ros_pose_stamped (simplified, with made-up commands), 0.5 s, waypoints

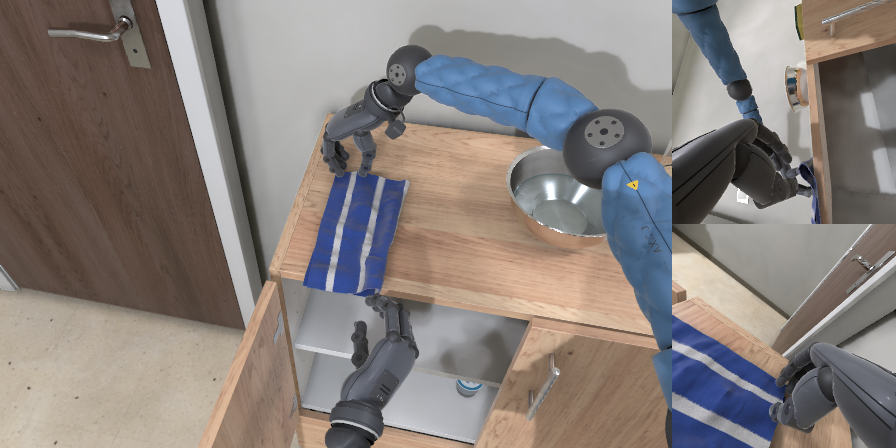R 705 -527 833, -9 -3 -100, 96 25 -9, 24, tips 17 27 124, 25 67 125, 6 67 125, -14 67 121. L 524 -276 830, 69 -68 -25, 49 70 -51, 21, tips 17 -28 123, 25 -65 124, 6 -66 124, -14 -66 121. Camera 339 95 1513, 36 -55 -75, -85 -52 -2
right_pose: {position: {x: 0.7053, y: -0.5267, z: 0.8335}, orientation: {x: -0.612, y: -0.790, z: 0.039, w: 0.026}}
right_gripper: {position: 0.0235}
right_thumb: {thumb_x: 0.0171, thumb_y: 0.0269, thumb_z: 0.1238}
right_index: {index_x: 0.0253, index_y: 0.0669, index_z: 0.1252}
right_middle: {middle_x: 0.0056, middle_y: 0.0670, middle_z: 0.1250}
right_ring: {ring_x: -0.0144, ring_y: 0.0673, ring_z: 0.1210}
left_pose: {position: {x: 0.5236, y: -0.2763, z: 0.8296}, orientation: {x: 0.084, y: 0.787, z: -0.378, w: 0.480}}
left_gripper: {position: 0.0209}
left_thumb: {thumb_x: 0.0170, thumb_y: -0.0282, thumb_z: 0.1235}
left_index: {index_x: 0.0252, index_y: -0.0651, index_z: 0.1244}
left_middle: {middle_x: 0.0056, middle_y: -0.0659, middle_z: 0.1242}
left_ring: {ring_x: -0.0142, ring_y: -0.0656, ring_z: 0.1208}

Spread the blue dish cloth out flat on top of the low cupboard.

right_pose: {position: {x: 0.6980, y: -0.5660, z: 0.8374}, orientation: {x: -0.685, y: -0.728, z: 0.012, w: 0.011}}
right_gripper: {position: 0.0517}
right_thumb: {thumb_x: 0.0171, thumb_y: 0.0128, thumb_z: 0.1238}
right_index: {index_x: 0.0271, index_y: 0.0809, index_z: 0.1252}
right_middle: {middle_x: 0.0056, middle_y: 0.0814, middle_z: 0.1251}
right_ring: {ring_x: -0.0154, ring_y: 0.0807, ring_z: 0.1210}
left_pose: {position: {x: 0.5236, y: -0.2764, z: 0.8293}, orientation: {x: 0.084, y: 0.787, z: -0.378, w: 0.480}}
left_gripper: {position: 0.0214}
left_thumb: {thumb_x: 0.0171, thumb_y: -0.0274, thumb_z: 0.1241}
left_index: {index_x: 0.0255, index_y: -0.0651, index_z: 0.1244}
left_middle: {middle_x: 0.0056, middle_y: -0.0661, middle_z: 0.1241}
left_ring: {ring_x: -0.0138, ring_y: -0.0657, ring_z: 0.1207}
